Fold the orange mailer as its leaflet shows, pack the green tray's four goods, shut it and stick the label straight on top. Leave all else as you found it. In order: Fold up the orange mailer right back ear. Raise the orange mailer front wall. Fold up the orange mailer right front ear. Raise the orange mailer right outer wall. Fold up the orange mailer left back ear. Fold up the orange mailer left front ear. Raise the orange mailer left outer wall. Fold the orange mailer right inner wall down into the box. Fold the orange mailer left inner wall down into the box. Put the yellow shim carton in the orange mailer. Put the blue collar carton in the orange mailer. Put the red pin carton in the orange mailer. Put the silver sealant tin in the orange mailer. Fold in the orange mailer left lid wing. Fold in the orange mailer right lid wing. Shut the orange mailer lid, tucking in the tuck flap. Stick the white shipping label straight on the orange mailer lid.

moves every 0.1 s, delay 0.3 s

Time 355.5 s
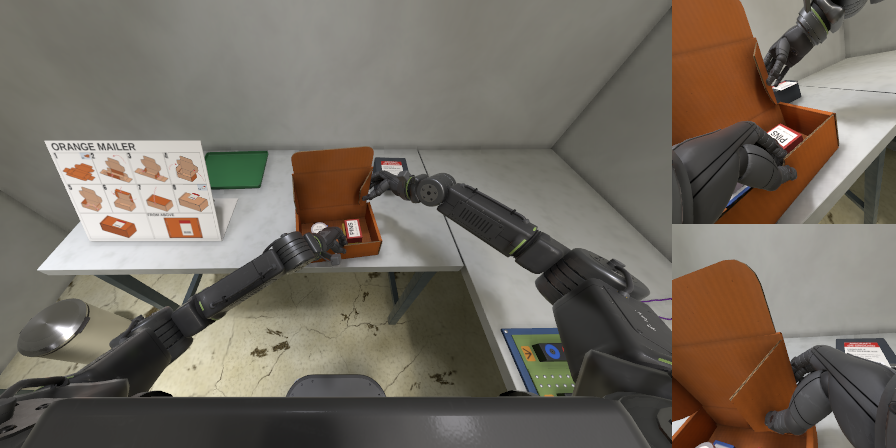C552 R518610370419559499498500600033t510514604i518558606m503561606r489563602l477554591e597583285 L503633334543590503478514404000t514465604i517454605m504458605r490463601l477460592e415610270 E500552

Ri500487496m500490497r501495499l500499500 Li499522489r501502499
Rt501510497i500487496m500490497r500497499l500497500
Rt500508498i500488497m500490498r500498500l500496500
Rr500499500l500496500
Rt499509498l500497500
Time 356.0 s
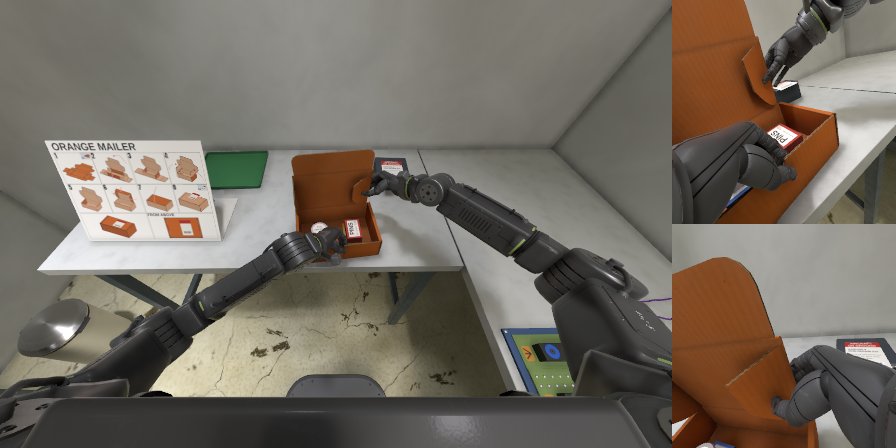C552 R518611370419559499499500600011t513530602i517552604m503555604r490559602l477554591e597583285 L503633334543590503478514404000t514465604i517454606m505458605r490463601l477460592e416610270 E500552

Rt499510497i500492498m501493498r500499500l500497500
Rm501493498r500499500l500497500
Rt500509497i499491497m501492498l500497500
Rt500509497r500499500l500497500
Rt500507497i499494498m500494498l500499500
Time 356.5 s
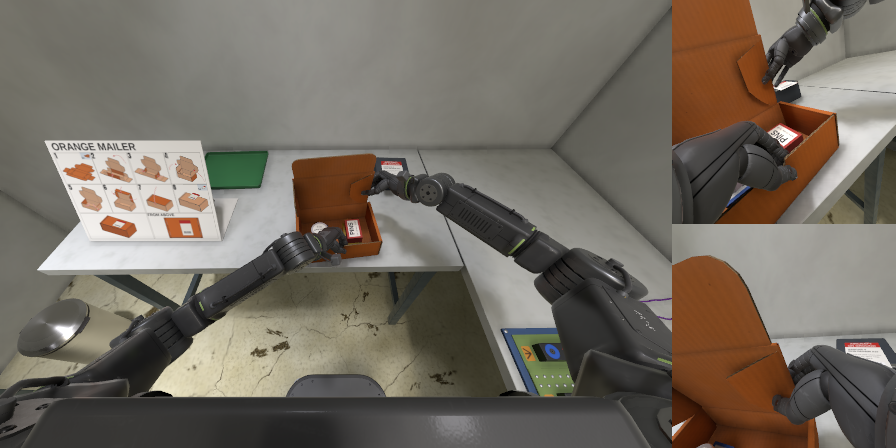C552 R518611370419559499499500600003t512533602i518547604m503550604r490557602l477549591e597583285 L503633334543590503478514404000t514465604i518454606m505458605r490463601l477460592e416610270 E500552

Rt500503499i500498499m500499499l500501500 Lt499467480i498522488r500501500
R501500499t501500500i501501500m500501500r500501500l500502500
Rt500499500i501502500m500502500r500502500l500503500
R502499499t500498500i501501500m500502500r500503500l500503500
R502499498t500498499i500501499m500501499r500504500l500504500
R503499498t501494500i500505499m500504499r500506500l500507500
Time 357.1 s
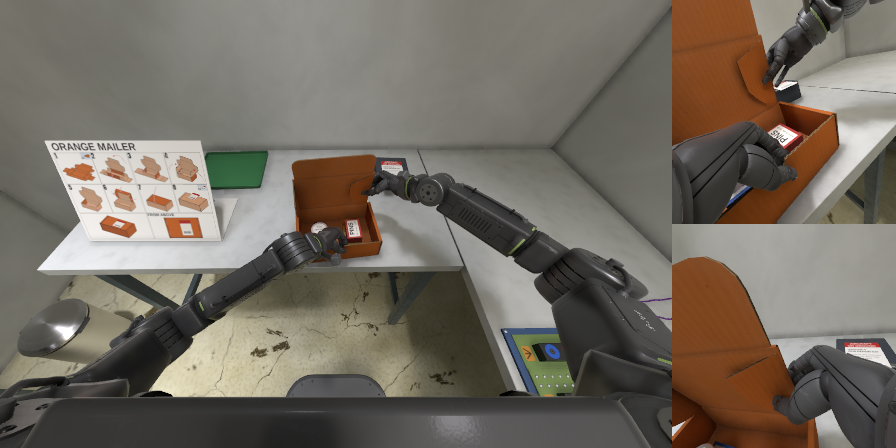C552 R518611370419559499499500600006t511531603i518548604m504552605r490556601l477548591e597583285 L503633334543590503478514403000t514465604i518454606m505458605r490463601l477460592e416610270 E500552

R504499498t502485501i500513500m500511499r500511500l500516500
R506499499t503477502i499520500m500518499r500514501l500515501
R509500499t503477501i499520500m500517499r500510501l500512500
R512500498t503482499i499508500m500507500r500504500l500506500
R518500498t502489499i500499501m500499501r500499500l500505499
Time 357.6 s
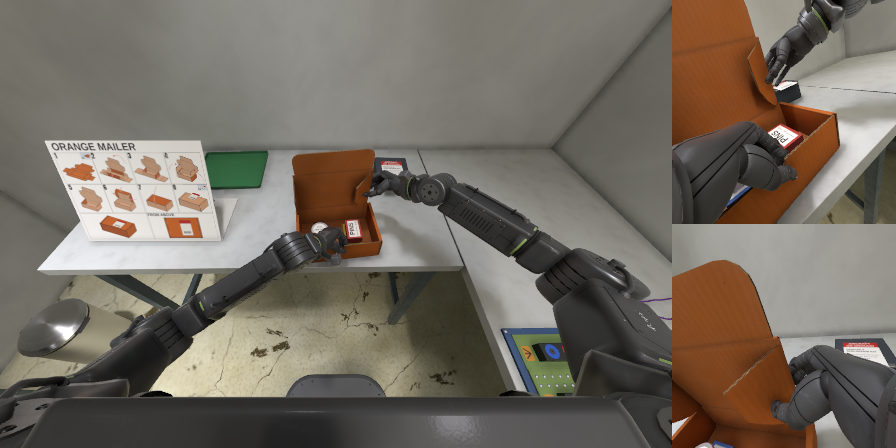C552 R519610370419559499499500600022t511523603i518557604m504559605r490564602l477557592e598583285 L503633334543590503478514403000t514465604i518454606m505458605r490463601l477460592e416610270 E500552

R523499498t500501500r500497500
R528499498t499507501l500502500
R532499497t498509501i500499500m500499500
R538500494t499507501
R541497491501500499500t499504500 Lt498467481r500502499
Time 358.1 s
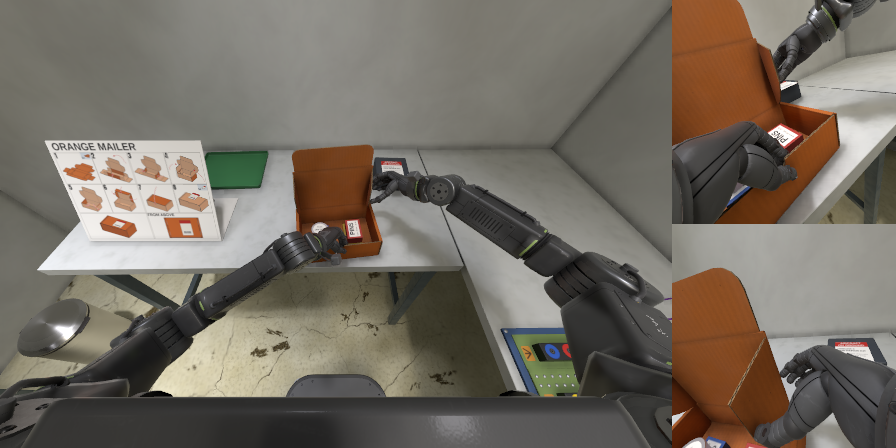C552 R525611370419559499499500600059t514499604i518571606m504571605r490572602l477571591e601583283 L503633334543590503478514404000t514465604i518454606m505458605r490463601l477460592e416610270 E500552

R536485487505499495500t500502500e522485482
R527471484510498490500
R519461482513497486500
R513457482515497484500
R505453485515498484500
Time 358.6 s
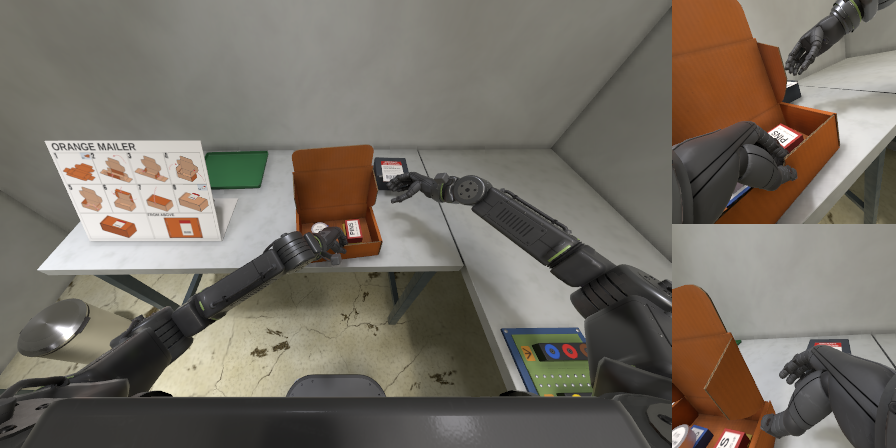C552 R540609367420560500499498600048t513509605i518569606m504570605r490570602l477572592e607580276 L503633334543590503478514403000t514465605i518454605m505458605r490463601l477460592e416610270 E500552

R496450489516500484500
R484446495516502485500
R474444500517503486500
R468442504517504486500
R468444505517505487500
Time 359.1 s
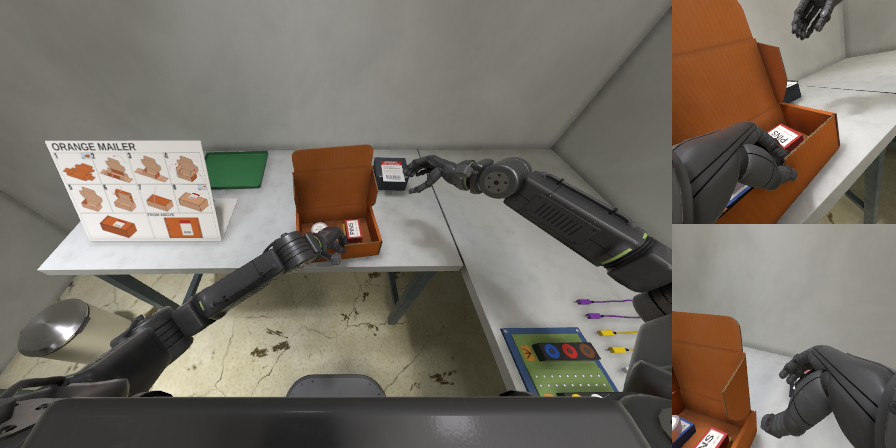C552 R545590361437576514493476597048t513509605i518569606m504570605r490570602l477572592e616568270 L503633334543590503478514403000t514465605i518454605m505458605r490463601l477460592e416610270 E500552

R477459503512504491500
hold
R496492500503501499500
hold
hold
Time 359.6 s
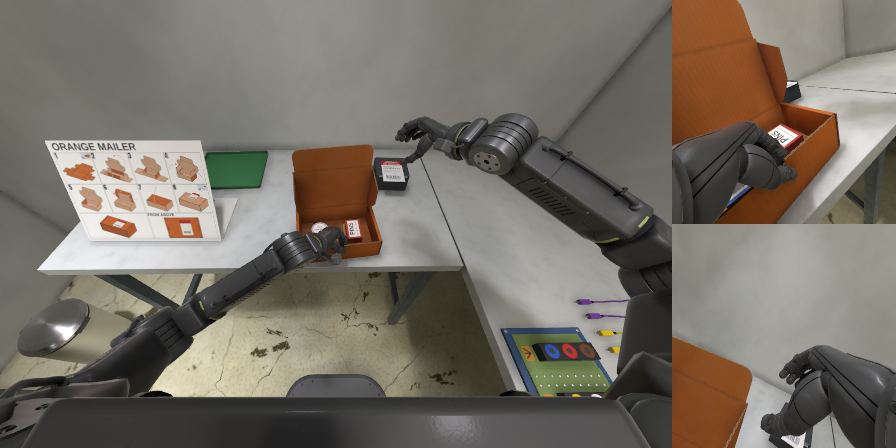C552 R535570363452581533492458591048t513509605i518569606m504570605r490570602l477572592e612566278 L503633334543590503478514403000t514465605i518454605m505458605r490463601l477460592e416610270 E500552

hold
R483500503501498499500t500505500i500495500m500494500r500495500l500495500 Lt497467480i498523488m500509495r501503499
R467500508503497498500t500511500i500489500m500489500r500489500l500489500
R453500512504496497500t500505500i500494500m500494500r500494500l500494500
R449500513504496497500t500507499i500497499m500499499r500494500l500495500e466507533
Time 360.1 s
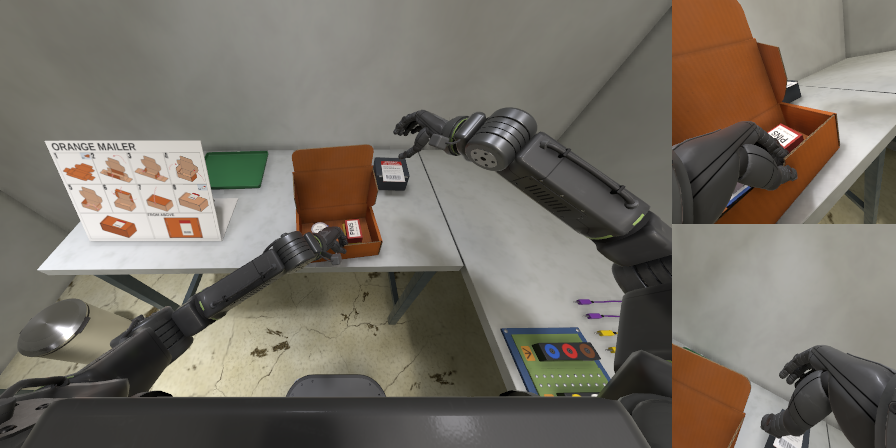C552 R534568364453581536493456590048t513509605i518569606m504570605r490570602l477572592e611566279 L503633334543590503478514403000t514465605i518454605m505458605r490463601l477460592e416610270 E500552

R448500512505495497500t500501500i500497500m500498500l500499500e463505532
R451501511505496497500t500503500i500496500m500495500r500496500l500496500e465504528
R465508508504497498500t500503500m500496500
R481517504t500505500i500497500m500499500l500498500
R494524501t501513497i500493498m500498499
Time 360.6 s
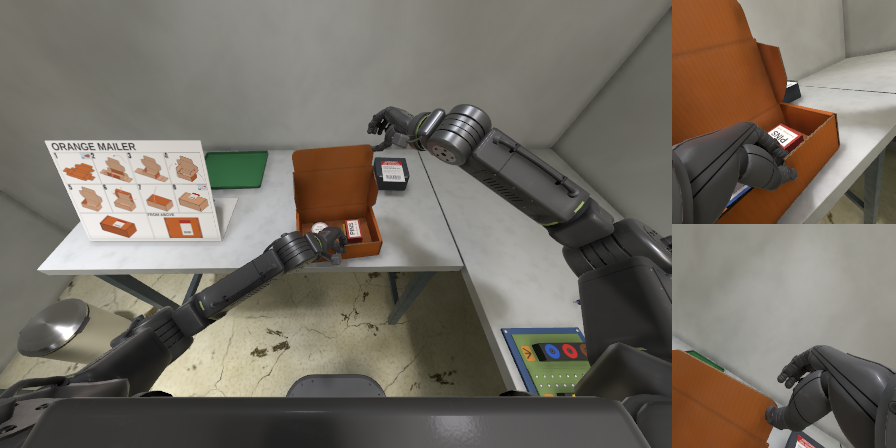C552 R518569368454581537486452587031t513518604i518561605m504562605r490561603l477562592e600569291 L503633334543590503478514404000t514465605i518454606m505458605r490464602l477460592e416610270 E500552

R499526500t500502500i500498500m500499500
R500519500t500497500i500502500
hold
R500503499
hold
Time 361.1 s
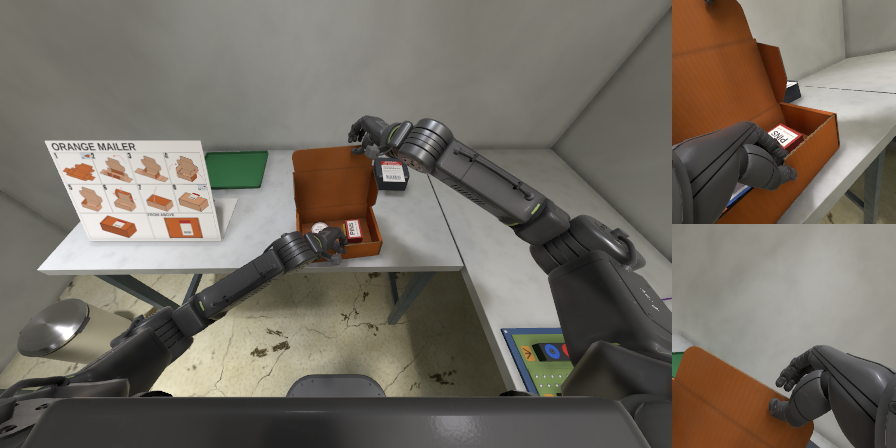C552 R509576371454580538483450585016t513527603i518554604m504558605r490558603l477560592e593574294 L503633334543590503478514404000t514465605i518454606m505458605r490464602l477460592e416610270 E500552

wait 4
R501500500
hold
hold
hold
Rt500501500i500498500m500498500r500496500l500497500
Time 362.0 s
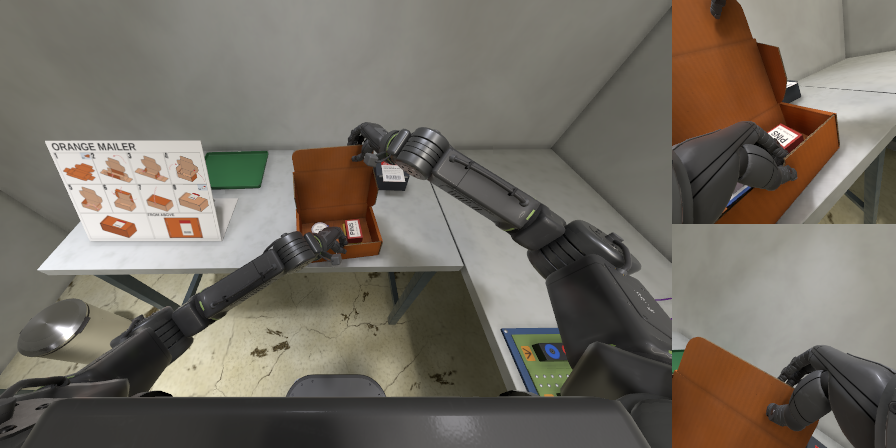C552 R509578371454580538483450585024t513521604i518558605m504558605r490558603l477560592e593575293 L503633334543590503478514404000t514465605i518454606m505458605r490464602l477460592e416610270 E500552

Rt500504500i500496500m500496500r500494500l500495500
Ri500496500m500496500r500494500l500495500
Ri500496500m500496500r500494500l500494500
Rt500503500i500496500m500496500r500494500l500494500
Ri500496500m500496500r500494500l500494500
Rt500503500i500495500m500496500r500494499l500494500
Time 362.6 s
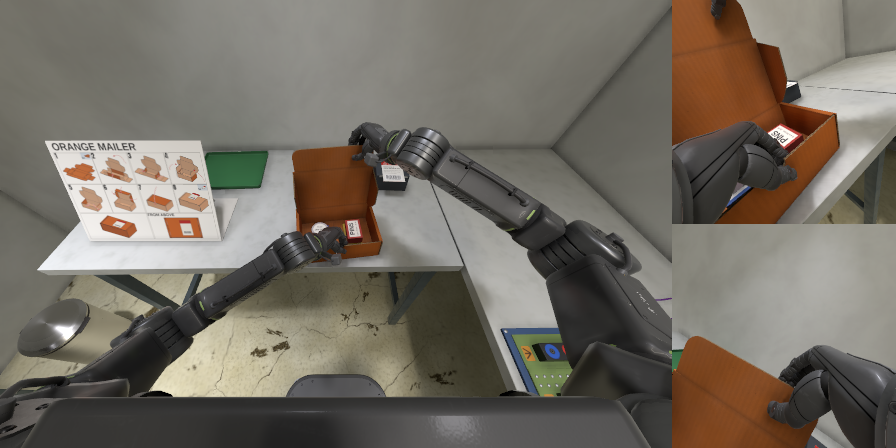C552 R509578371454580538483450585016t513524604i518554605m504553605r490552603l477554592e593575293 L503633334543590503478514404000t514465605i518454606m505458605r490464602l477460592e416610270 E500552

Rt500503500i500495500m500495500r500494499l500494500
Rt500503500i500495500m500495500
Rt500504500i500495500m500495500r500498500
Rt500504500i500495500m500495500
Rt499500500i500499499m499500500r500499500l500498500
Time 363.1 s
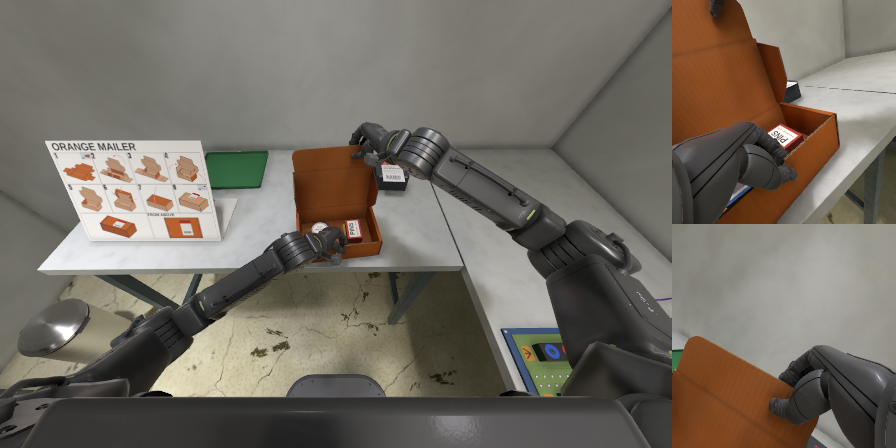C552 R509578371454580538483450585006t513528604i518547605m504547605r490543602l477545592e593575293 L503633334543590503478514404000t514465605i518454606m505458605r490464602l477460592e416610270 E500552

Rt501515494i499491495m500498498r500498500l500497500
Rt504530485i498483491m500494496
Rt506538475i498479488m501490494
Rt505535477i498478488r500499500
Ri497476487m501491495r500498500l500499500
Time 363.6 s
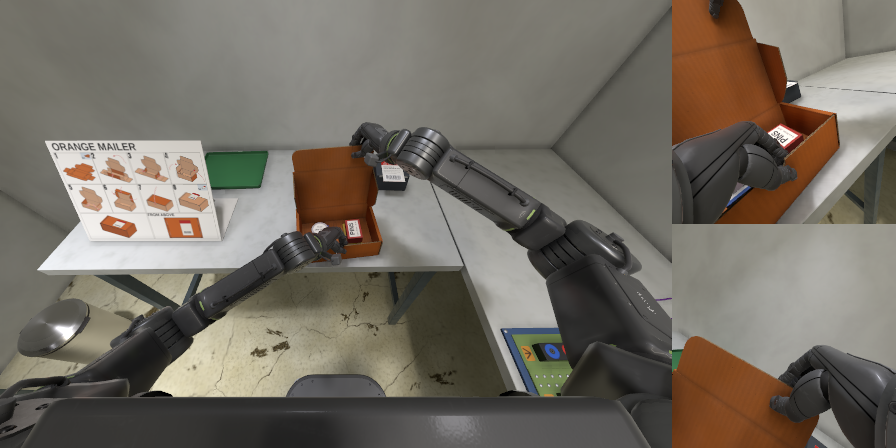C552 R509579371454580538483450585000t513532603i518544605m503542604r490541602l477542592e593575293 L503633334543590503478514404000t514465605i518454606m505458605r490464602l477460592e416610270 E500552

Rt504533479m501490495r501494497l501497499
R500498499501500500500r502493496
R500499499507500502500r502494497
R500500498513500503500
R500501497518500504500t504534478r500496498
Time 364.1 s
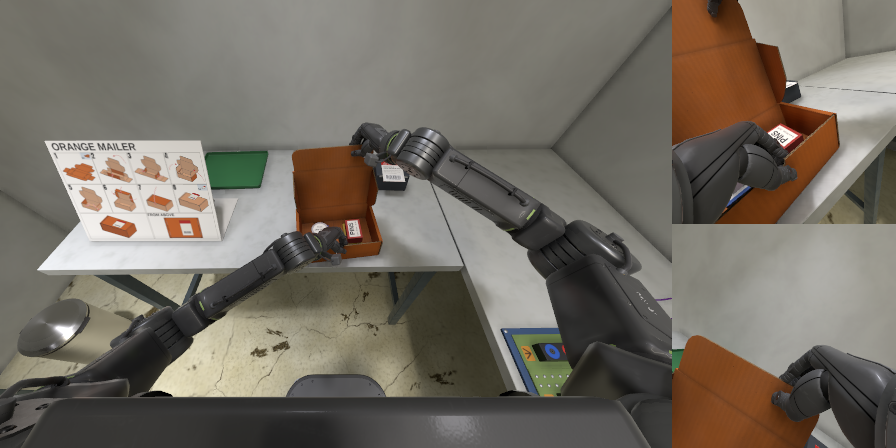C552 R509578371454580538483450585000t514534603i518544605m502541604r490539602l476540592e593575293 L503633334543590503478514404000t514465605i518454606m505458605r490464602l477460592e416610270 E500552

R500501498520500504500
R500502498521500504500
R500502499521501504500
R499503499521501504500
R499504499521501505500
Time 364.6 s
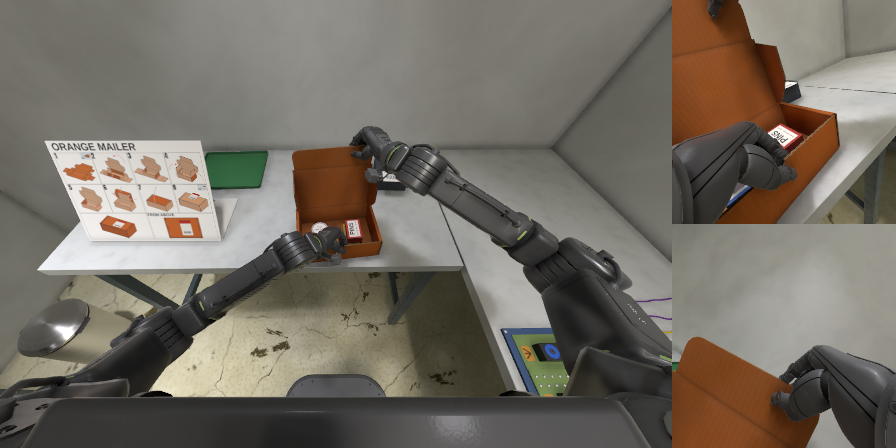C552 R509578371451569553485434573000t514533603i518544605m502541604r489538602l477540592e594582289 L503633334543590503478514404000t514465605i518454606m505458605r490464602l477460592e416610270 E500552

R499506499522500505500
R499507499522500505500 Lt496468481i498523487r501503498
R499510498522501505500
R500512498522501505500
R500517497522501505500
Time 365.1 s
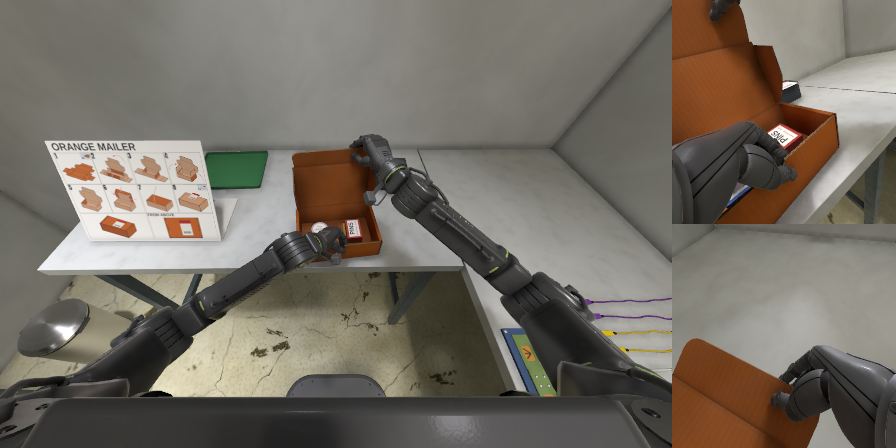C552 R509580372447549570489415551000t514533603i518544605m502540604r489538601l477540592e588597281 L503633334543590503478514404000t514465605i518454606m505458605r490464602l477460592e416610270 E500552

R501522498521501505500
R501529498520501505500e418531469
R500534499519501505500t503534479m503491494r502495498
R500537500517501505500
R500535502515501505500t503533479m503489493r502493496e459500500
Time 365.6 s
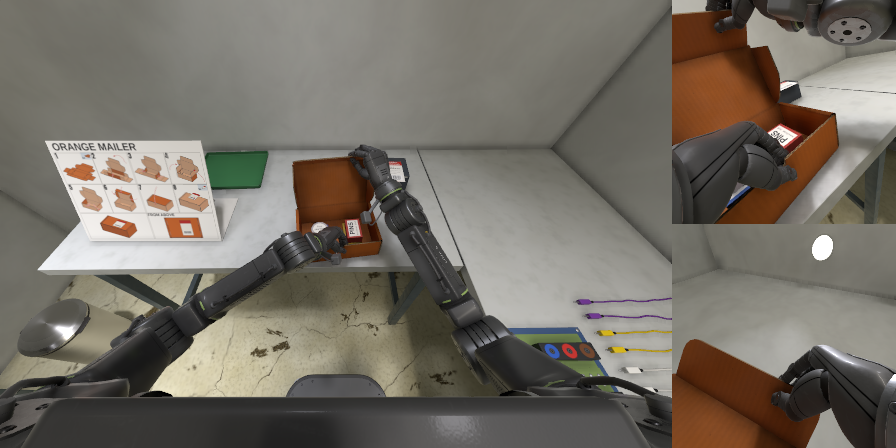C552 R509584372445522580494403523000t514534603i518544605m502541604r489539602l477541592e568616269 L503633334543590503478514404000t514465605i518454606m505458605r490464601l477460592e416610270 E500552

R500525502510501504500i498480488e478498504
Rt505536477i498483490
R501508500
hold
hold
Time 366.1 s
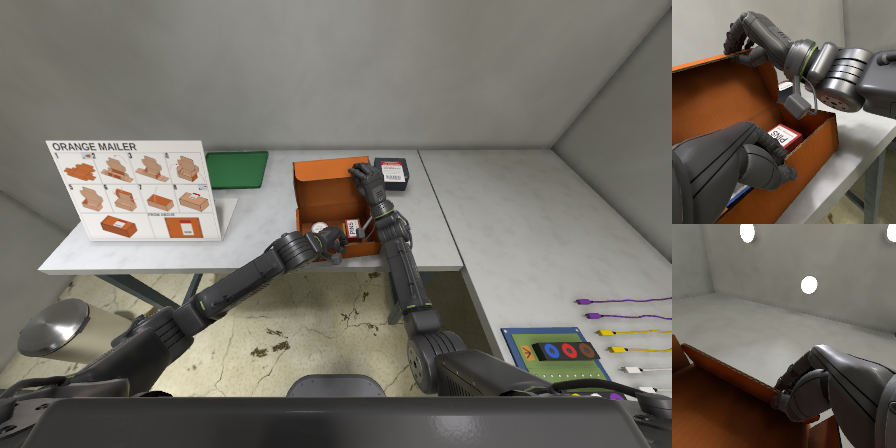C552 R509595372445500584499400500000t511531604i518541604m503543604r489543603l476542592e546620264 L503633334543590503478514404000t514465605i518454606m505458605r490464601l477460592e416610270 E500552

hold
hold
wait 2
R501495496493500500500t503520491i499491496m501494497r501495497l500498499
R502487491488500499500t500501500i500499500m500499500r500499500l500500501
R503479484484499499500t500499500i500501500m500501500r500501500l500501500
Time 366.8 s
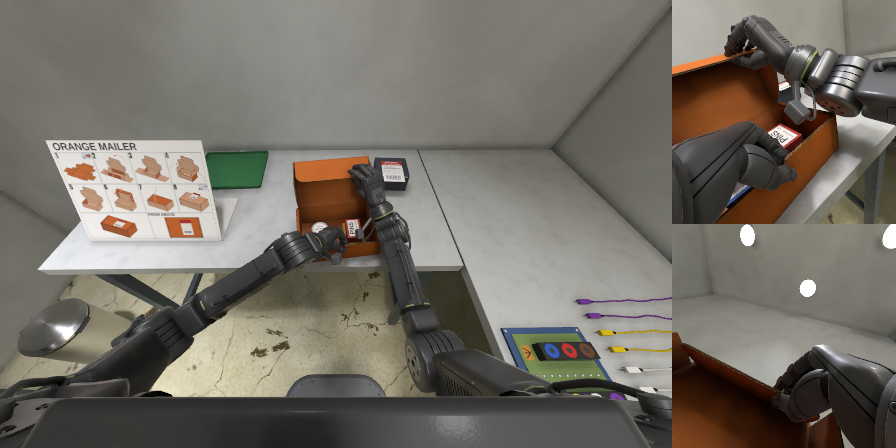C552 R509595372445499584499400498000t511532604i518541604m503543604r489544603l477542592e545620265 L503633335543590503478514404000t514465605i518454606m505458605r490464601l477460592e416610270 E500552

R503475479484499499500t499499500i499502500m499503501r500502500l499502500
R502474476483498499500t500499499i500502499m500503500r500503500l500503499
R500475475481496499500t500498500i500502500m500503500r500504500l499504500
R499477476480493499500t500492500i500511500m500509500r500510500l499516499
R497480479479492499500t501487500i499517500m500514500r501514500l499522498
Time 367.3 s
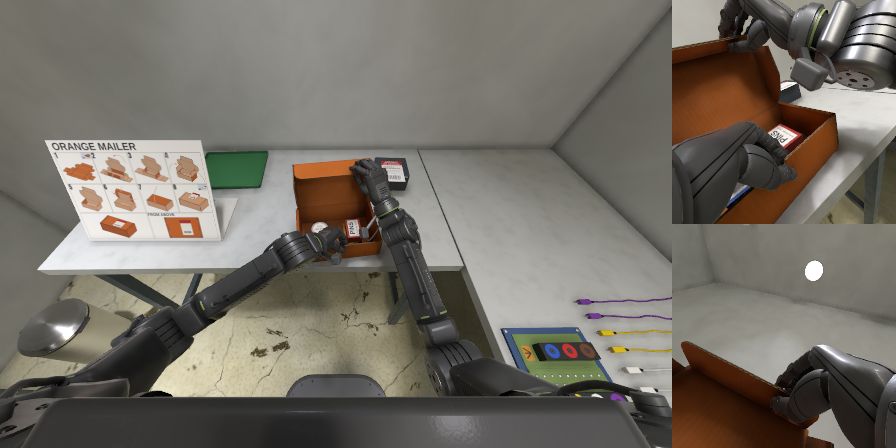C552 R510589367445514583496401515002t512529604i518543605m503545605r489545603l477542593e554622260 L503633334543590503478514404000t514465605i518454605m505458605r490464601l477460592e416610270 E500552

R496479486478493498500t501484500i499520500m500517500r501516499l499522498
R495477494477495497500t501483501i499519501m500519501r501517499l501516499
R495474502476498496500t500485501i500516501m500517501r500513500l501513499
R495474507476499495500m500511500r500512500
R493478514476500494500
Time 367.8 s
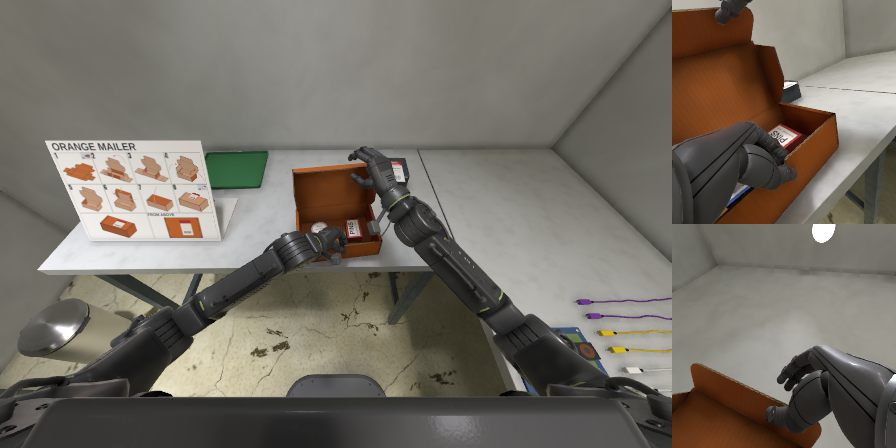C552 R508579359439540568492411545040t513512604i518565605m503564605r490564602l477567592e590604271 L503633334543590503478514404000t514465605i518454605m505458605r490464601l477460592e416610270 E500552

R491484520476500494500
R489490525476500494500
R488493526478499495500e488455534
R491495519485499497500e489467524
R495497510
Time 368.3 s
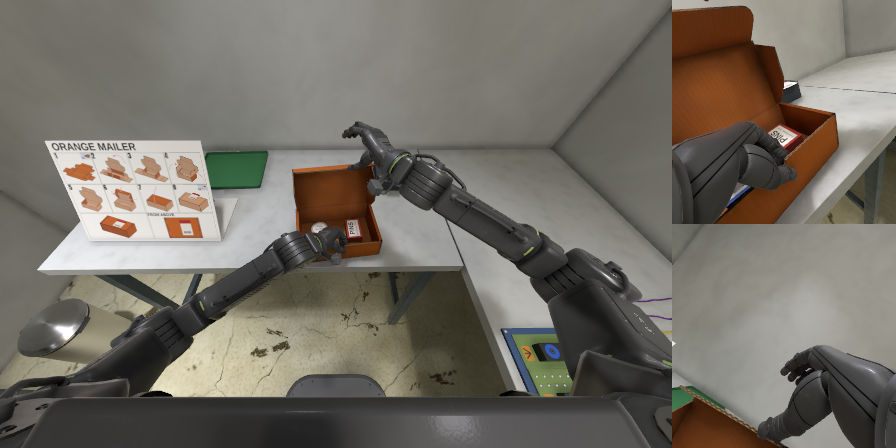C552 R505572365442566549486433573060t512502605i518575606m503575605r490576602l478575591e595580289 L503633334543590503478514404000t514465605i518454605m505458605r490464601l477460592e416610270 E500552

R498499502497500499500
hold
R500499499
hold
hold
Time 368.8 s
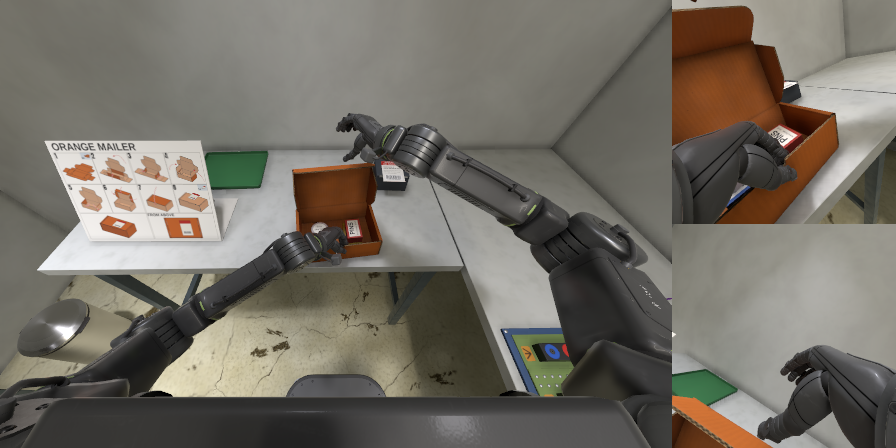C552 R502572369444573539483444581060t512502605i518575606m503575605r490576602l478575591e593572295 L503633334543590503478514404000t514465605i518454605m505458605r490464601l477460592e416610270 E500552

R496507503500497504500
R492514506499495506500
R493520500496495505500
R496522490494497502500
R500523484490499499500
R501525485486500498500t500500499
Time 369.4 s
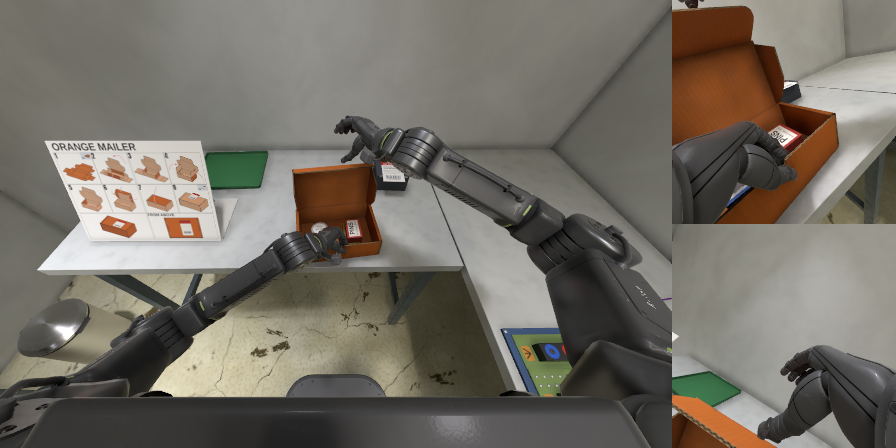C552 R501575371440571536483444581060t512502605i518575606m503575605r490576602l478575591e592573295 L503633334543590503478514404000t514465605i518454605m505458605r490464601l477460592e416610270 E500552

R501526492482500497500t500500499
R499525500480500496500
R498523506478500495500
R497522510477500494500t499498500
R497523514477500494500
